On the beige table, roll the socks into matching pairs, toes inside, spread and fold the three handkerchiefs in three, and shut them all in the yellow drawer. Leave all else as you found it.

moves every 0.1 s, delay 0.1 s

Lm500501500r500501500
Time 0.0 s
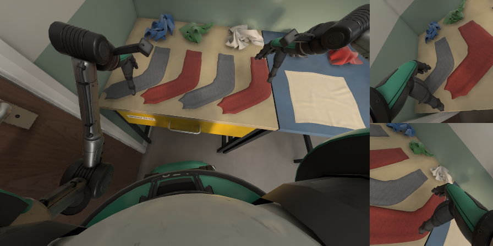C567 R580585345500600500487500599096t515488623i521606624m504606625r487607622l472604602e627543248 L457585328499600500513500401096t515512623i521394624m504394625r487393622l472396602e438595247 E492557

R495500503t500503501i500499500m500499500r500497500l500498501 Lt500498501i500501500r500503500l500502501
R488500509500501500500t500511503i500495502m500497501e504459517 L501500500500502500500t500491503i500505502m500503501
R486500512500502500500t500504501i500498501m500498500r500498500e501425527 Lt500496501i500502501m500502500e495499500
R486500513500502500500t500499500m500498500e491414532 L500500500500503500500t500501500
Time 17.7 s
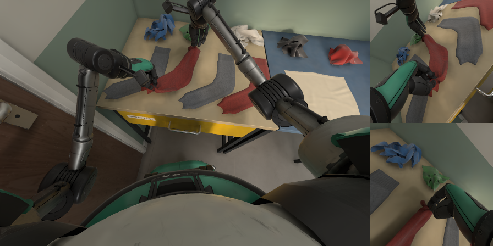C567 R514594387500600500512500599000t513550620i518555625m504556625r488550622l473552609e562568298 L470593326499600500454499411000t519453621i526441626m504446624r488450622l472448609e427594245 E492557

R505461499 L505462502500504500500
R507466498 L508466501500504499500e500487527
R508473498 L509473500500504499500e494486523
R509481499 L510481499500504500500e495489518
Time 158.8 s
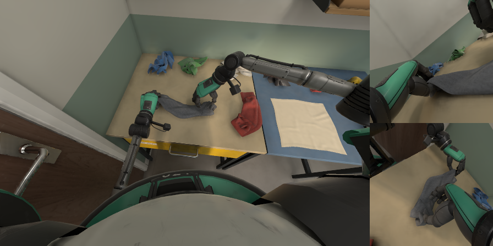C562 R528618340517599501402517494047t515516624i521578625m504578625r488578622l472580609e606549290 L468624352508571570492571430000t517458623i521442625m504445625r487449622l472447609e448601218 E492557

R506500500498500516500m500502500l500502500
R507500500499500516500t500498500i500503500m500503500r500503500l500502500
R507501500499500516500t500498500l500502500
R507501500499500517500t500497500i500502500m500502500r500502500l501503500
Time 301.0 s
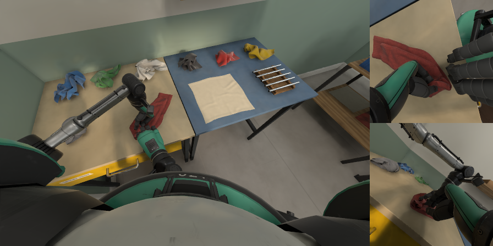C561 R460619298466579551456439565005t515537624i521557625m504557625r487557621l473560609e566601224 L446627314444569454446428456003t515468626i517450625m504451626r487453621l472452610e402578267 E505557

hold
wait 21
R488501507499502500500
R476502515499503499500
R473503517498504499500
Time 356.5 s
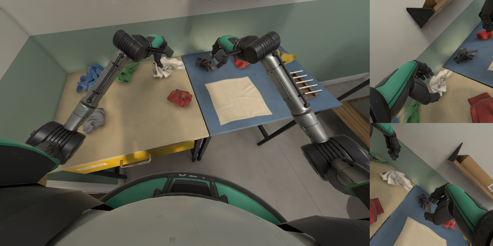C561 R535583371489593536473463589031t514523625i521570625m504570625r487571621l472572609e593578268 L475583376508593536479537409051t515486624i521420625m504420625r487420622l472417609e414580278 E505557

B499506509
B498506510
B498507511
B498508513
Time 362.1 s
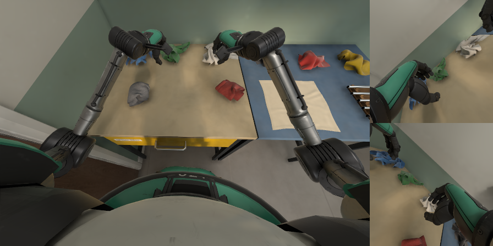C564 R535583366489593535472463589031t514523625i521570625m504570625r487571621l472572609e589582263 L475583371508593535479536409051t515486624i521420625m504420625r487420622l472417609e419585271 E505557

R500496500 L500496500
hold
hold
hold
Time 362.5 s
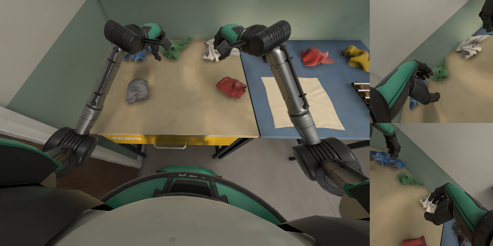C565 R535580365489593536473462588031t514523625i521570625m504570625r487571621l472572609e589582263 L475581370508593536479537410051t515486624i521420625m504420625r487420622l472417609e421586271 E505557

E495491
E487472
E479455
E479454
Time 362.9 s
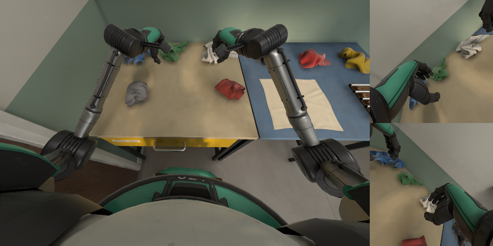C563 R533581365488593536471463588031t514523625i521570625m504570625r487571621l472572609e588583263 L473581369508593536480537409051t515486624i521420625m504420625r487420622l472417609e420586269 E504555

hold
hold
hold
hold
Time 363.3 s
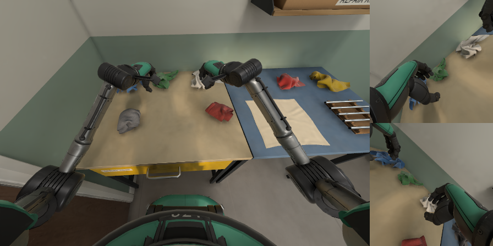C554 R523584364486593535465463586031t514523625i521570625m504570625r487571621l472572609e586586267 L463584365505593537487537408051t515486624i521420625m504420625r487420622l472417609e418589261 E500546

hold
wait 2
Le507504499
Le518509497
Le527513495
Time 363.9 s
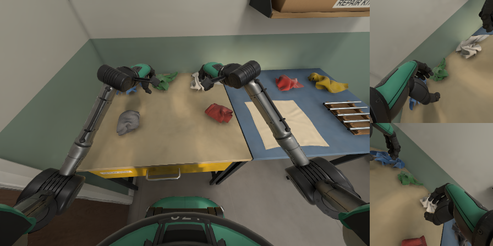C554 R523584364486593535465463586031t514523625i521570625m504570625r487571621l472572609e586586267 L463584364505593537487537408051t515486624i521420625m504420625r487420622l472417609e418590261 E500546

Le531514494
Le531512495
hold
hold
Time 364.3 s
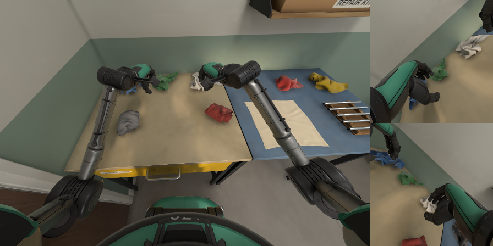C554 R523584364486593535465463586031t514523625i521570625m504570625r487571621l472572609e585586267 L463584364505593537487537408051t515486624i521420625m504420625r487420622l472417609e430595259 E500546

hold
hold
R487505508500497500500i500501500m500501500r500501500l500501500 L492501501500499500500l500501500
R473510517499495500500t501498500i500502500m500502500r500502500l500502500 L485503503i500501500m500501500
R465513523499493499500 L480504505500498500500
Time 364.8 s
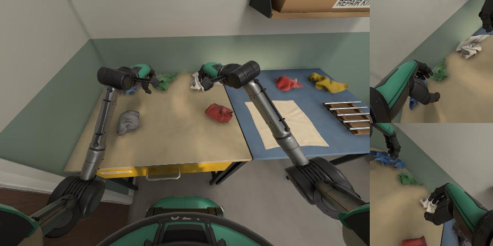C554 R521585366485593535464463585032t514523625i521570625m504570625r487571621l472572609e584586268 L462584365505593537487537408051t515486624i521420625m504420625r487420622l472417609e431595258 E500546

R464513523500493499500i500502500m500502500l500502500 L479504505t500499500r500501500l500501500
R465513522500493500500t500499500r500501500 L481504504500498500500
R466512522500494500500t500498500i500501500m500502500r500502500l500502500 L481503504
R466512522500494500500i500501500m500501500e476486520 L481503504500498500500t500499500m500501500
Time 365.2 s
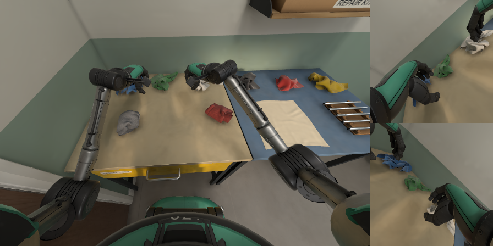C554 R507590374483593532455464582036t515522625i521572625m504572625r487573622l472575609e575583276 L454586366504593537489537408050t515486624i521421625m504420625r487420622l472418609e428595257 E500546

R465513522500493500500t500498500i500501500m500501500l500502500e480481523 L480503505r500501500l500501500
R465513522499493500500i500501500m500501500r500501500e477479522 L480504505500498500500t500495500i500502500m500501500
R466512523499493500500t500498500i500502500m500502500r500501500e471480520 L481503504t500499500m500501500
R465511523500494500500r500501500l500501500e465478518 L481503504500498500500t500496500i500502500m500502500
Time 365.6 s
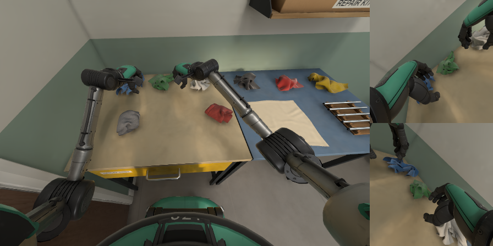C554 R493596383481594529448466578039t515520625i521574625m504574625r487574622l472577609e565576285 L446587368503593537491537408048t515484624i521421625m504421625r487421622l472419609e425594257 E500546

R468511521500494500500 L482503504t500501500i500500501m500501500
R479507513 L488501502i500499500
R492503505 L495500501
R499500501501500500500
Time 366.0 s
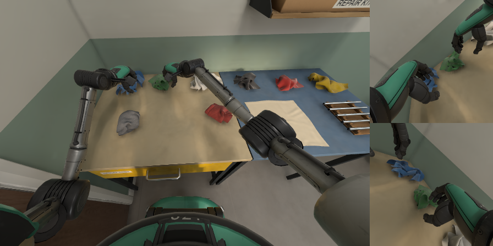C554 R481600391479594526441467574042t515518625i521575625m504575625r487575622l472577609e552567291 L439588370503593537493537407046t515483624i521422626m504423625r487421622l472419609e422593256 E500546

hold
R500499500 Li500501500
R500500499
R502500497 B502500501
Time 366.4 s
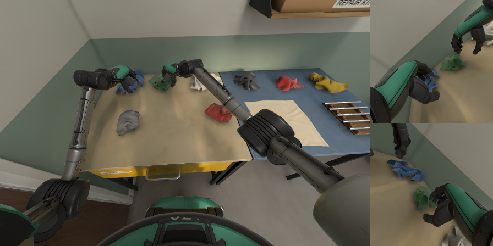C554 R481600391479594526441466573042t515518625i521575625m504575625r487575622l472577609e551567291 L439588370503593537493537407046t515484624i521422625m504423625r487421622l472419609e422593257 E500546

R504500494 B505501502
R506500492500501500500 B509501503
R507501490 B511501505
R507500488500501500500 B513501506
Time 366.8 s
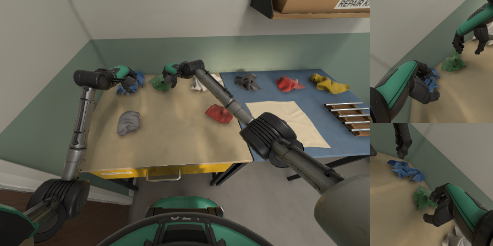C554 R482600390479594527442466574042t515518625i521575625m504575625r487575622l472577609e554570290 L439588370503593537493537407046t515484624i521423625m504423625r487421622l472419609e422593257 E500546

R509501487 B514502506
R508500487500501500500 L500499499 B514502505
R507500489 B512502505
R506500490499501500500 B510501504
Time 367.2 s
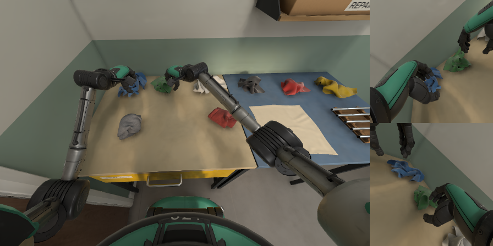C554 R485600384479594528443466574042t515518625i521575625m504575625r487575622l472578609e560574286 L439588370503593537493537407046t515484624i521423625m504423625r487421622l472419609e422593256 E500546

R504499493 B507501503
R502499496
hold
hold
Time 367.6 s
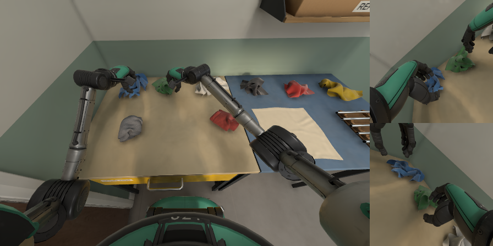C554 R487601381480594527444466575042t515518625i521575625m504575625r487575622l472578609e562576284 L439589370503593537493537407046t515484624i521423625m504423625r487421622l472419609e422593256 E500546

hold
hold
hold
R497505504498505499500
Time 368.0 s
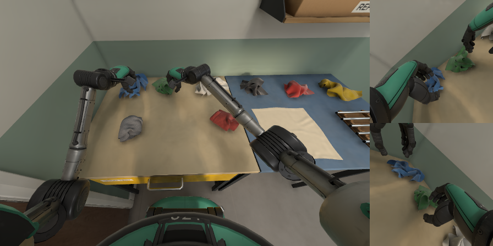C554 R487600382480594527443466575042t515518625i521575625m504575625r487575622l472578609e562576285 L439588370503593537493537407046t515484624i521423625m504423625r487421622l472419609e422593256 E500546

R494510507495509497500t500501500i500499500m500499500
R491513509494511496500
R492513509494512497500l500499500
R493513508494512497500
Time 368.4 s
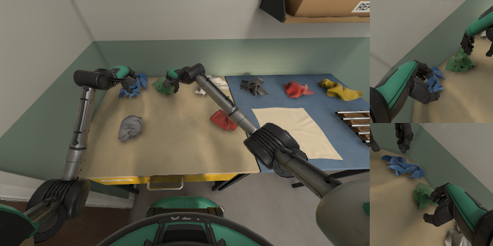C554 R485604384485596523450472582041t515519625i521575625m504575625r487575622l472578609e556575286 L439588370503593537493537407046t515484624i521423625m504423625r487421622l472419609e422593257 E500546

R495513507494512497500r500499500e480486508
R496512505494511496500e484483509
R497512504494511496500e485482509
R497513503495507497500e488487506
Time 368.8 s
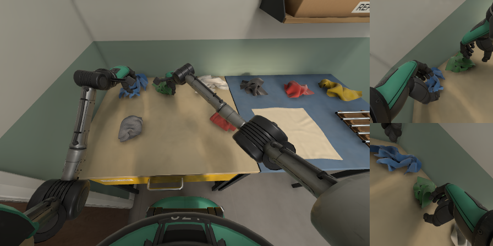C554 R483610387493598516464482591040t515519625i521574625m504574625r487575622l472577609e548569289 L439588370503593537493537407046t515484624i521423625m504423625r487421622l472419609e422593256 E500546

R499514502e492492504
R500515501e495496503
R500513501499500500500e495495501
R500511500498500500500e494494502
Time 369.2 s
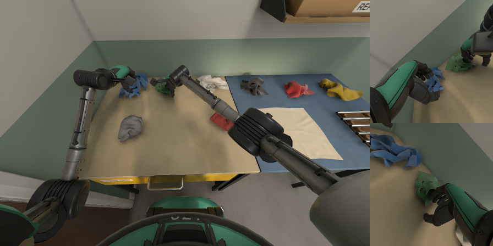C554 R483615387496599512469487594040t515519625i521574625m504574625r487574622l472577609e544565291 L439588370503593537493537407046t515484624i521423625m504423625r487421622l472419609e422593256 E500546

R499507501t500502500i500498500m500498500r500498500l500498500e495494502
R500504500t500505499m500499500r500494500l500494500e498497503
R500503500t501511498i500494499m500498499e501498502
Rt502521495i500490498m500495499e502499502
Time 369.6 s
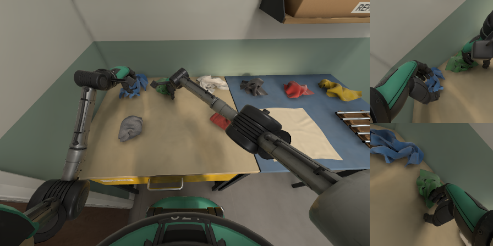C554 R483618388496599510469489594038t515520624i521573625m504573625r487572622l472574609e542563292 L439589370503593537493537407046t515484624i521423625m504423625r487421622l472419609e422593257 E500546

Rt502520495i500490498m500495499r500498500l500498500
Rt502521493i500488497m500492498r500497500l500497500
R500500499t501517494i500489497m500492499r500496500l500495500e504498502
R500500499501500500500t501510497r500495500l500495500e505497502
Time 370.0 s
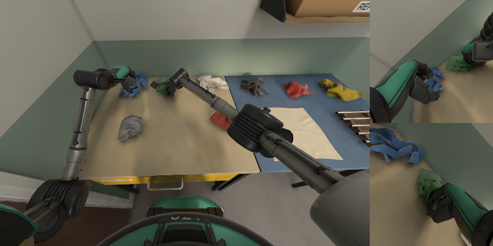C554 R483619388496599510469489594007t517543619i521561623m504567624r487568622l472570609e543563292 L439588370503593537493537407046t515484624i521423625m504423625r487421622l472419609e422593256 E500546

Rt500504499m500496500r500495500l501495500e504497502
R500499500t500502500i499494499m500497500r500495500l501496500
Rt500500501r500496500l500496500
R500501499i500495499e503497502
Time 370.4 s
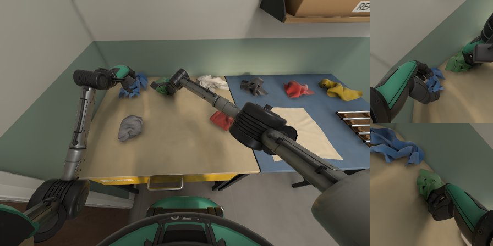C554 R483619388496599511469488594000t517548618i521559623m504560623r487561622l473564609e544562293 L439588370503593537493537407046t515484624i521423625m504423625r487421622l472419609e422593256 E500546

Rt500503500i500494499m500498500r500497500l500497500e503496501
R501500500501500500500
Rt501506498i499494498m500497500r500498500l500498500e503497501
R500500499t502510496i499491497m500496500r500498500l500498500
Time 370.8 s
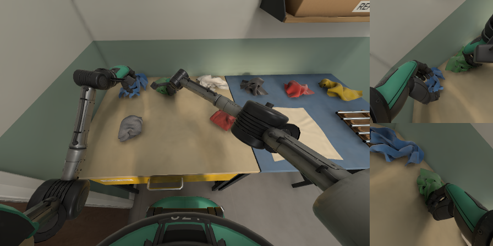C554 R483619388496599512469487594000t516547620i521557624m504558623r487558622l472560609e545561293 L439588370503593537493537407046t515484624i521423625m504423625r487421622l472419609e422593256 E500546

Rt502512494i500490496m500496499r500498500l500498500
R500500499500500501500t503514494i500488496m500496499r500498500l500498500e503497502
R500500500t503514493i499487495r500498500l500498500e504495503
R500500500501500500500t503514493i499486495m500496499r500498500l500498500e503495502
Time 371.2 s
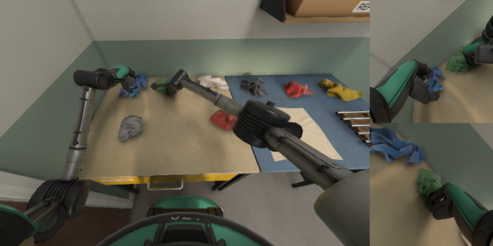C554 R483619387496599512469487594000t515550619i521556624m504555623r487555622l472558609e546560294 L439588370503593537493537407046t515484624i521423625m504423625r487421622l472419609e422593256 E500546

Rt503514493m500495499r500498500l500498500e502497501
Ri499485494l500498500
Rt503515492r500498500
Ri498485494m501495498l500498500
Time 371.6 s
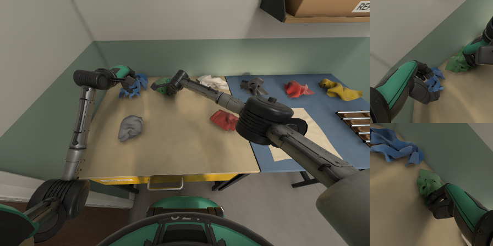C554 R483619388496599514469486594000t515551619i522555625m504554624r487553622l472555609e547558295 L439588370503593537493537407046t515484624i521423625m504423625r487421622l472419609e422593257 E500546

hold
R501500500
R501497498500500501500t503516492
R501492497501500501500r500499500
R500489497
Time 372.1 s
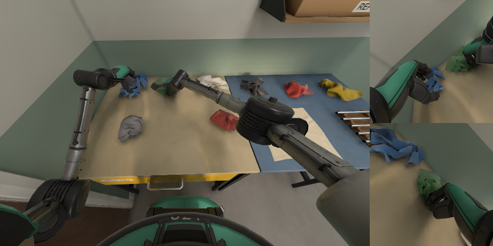C554 R483619387496599514469486594000t515551619i522555625m504553624r487552622l472553609e548558295 L439588370503593537493537407046t515484624i521423625m504423625r487421622l472419609e422593257 E500546

R500488497502500500500i497484494l500499500
R500489497m500496498r500499500
R501490497502500501500t500490505i499498500m499502502r500498500l500497500
R500493498501500501500t500492505i501494500m500501502r500501500l500498500
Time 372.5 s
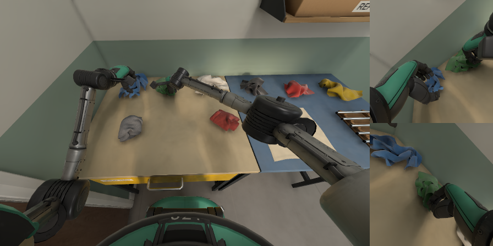C554 R483614386495599516470484594000t515551620i520557626m504552623r487551622l472552609e552558295 L439588370503593537493537407046t515484624i521423625m504423625r487421622l472419609e422593256 E500546

Rt502501500i501491497m500500501r500501500l501501500
Rt503517492i499484493m501494497
Rt503523489i499483492m500492496l500502500
Rt502512495i499488496m500495498
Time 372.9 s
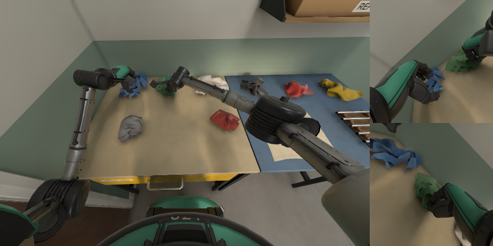C554 R483613386495598517470482594000t515548622i521554626m504552625r487551622l473552609e554558296 L439588370503593537493537407046t515484624i521423625m504423625r487421622l472419609e422593256 E500546

Rt501502499i499493498m500498500
Rt500495501i498497499m501500500
Ri500497499m500501500
R500499499t500494501i500500499m500503500r500503500l500503500
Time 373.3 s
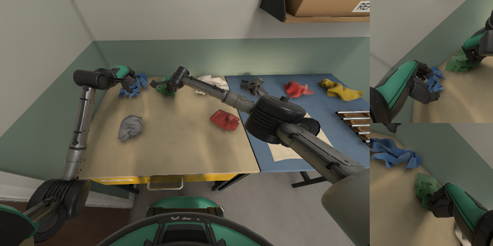C554 R483613386495598517470482594000t515547622i522554626m504551625r487551622l472553609e554558296 L439588370503593537493537407046t515484624i521423625m504423625r487421622l472419609e422593256 E500546

R500498499t500491501i500504500m500505501r500506500l500505500
R501497499t500486501i501509500m500508500r500510500l500508500
Rt500492501i500505500m500505500r500506500
R501498499t500491501i499508500m500508500r500508500l500507500
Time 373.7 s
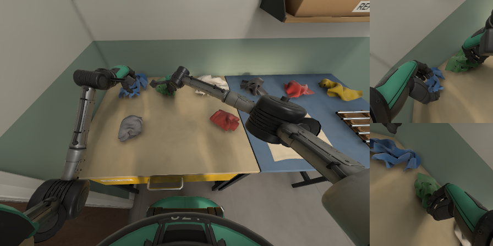C554 R483612386495598517470482594005t515537623i522558626m504557625r487557622l472558609e554558296 L439588370503593537493537407046t515484624i521423625m504423625r487421622l472419609e422593256 E500546

R500498499t500496500i499504500m500504500r500504500l500505500
R500497499t500493500i499507500m500508500r500508500l500508500
Rt500497500i500503500m500503500r500503500l500505500
R501498499t501493500i500506499m500507500r500507500l500508500
